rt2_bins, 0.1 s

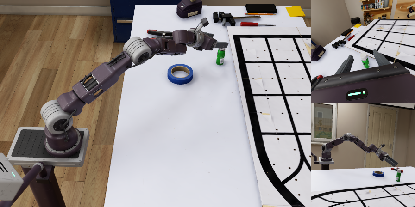R 673 516 145, 65 60 -47, 67 -74 0, 73. Camera 471 -811 1073, -4 71 -70, 100 4 -1

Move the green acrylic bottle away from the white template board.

0 128 128 128 128 128 128 86
